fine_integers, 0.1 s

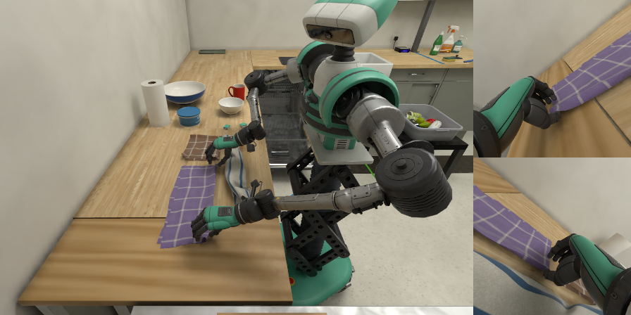R 447 8 944, 37 0 -93, 93 1 37, 24, tips 15 27 124, 21 67 125, 4 67 125, -12 67 121, -28 69 109. L 445 363 942, 43 0 -90, -90 -1 -43, 24, tips 15 -27 124, 21 -67 125, 4 -67 125, -12 -67 121, -27 -69 109. Base. Camera 337 856 1557, 2 -82 -57, -100 -2 -1
44704,783,94363,20021,20173,3843,2448,1515,2707,12449,2113,6652,12533,417,6659,12519,-1221,6701,12134,-2758,6923,10888,44530,36321,94199,-19831,19712,-4472,2447,1531,-2716,12410,2116,-6672,12545,360,-6654,12524,-1242,-6673,12134,-2741,-6870,10877,0,0,0

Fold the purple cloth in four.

44801,823,95909,19742,20957,3614,4132,1515,1607,12449,2113,7752,12533,417,7759,12519,-1221,7801,12134,-2759,7923,10888,44479,36314,95734,-19647,20428,-4105,4296,1531,-1516,12410,2116,-7772,12545,361,-7854,12524,-1242,-7873,12134,-2741,-7871,10877,19,0,0
